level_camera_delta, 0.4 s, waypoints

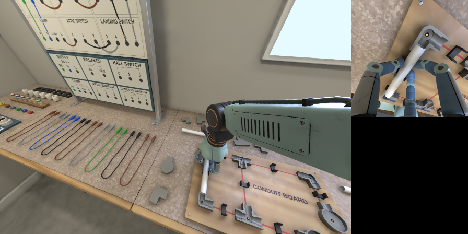R 131 452 235, 0 100 -2, 95 -1 -30, 20, tips 0 -20 146, 13 11 145, -13 11 145. Base. Camera 483, 0 65 76, 100 0 0

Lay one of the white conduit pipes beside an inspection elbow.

R500495500500500500503t500498500i502501500m498502500 B500500500
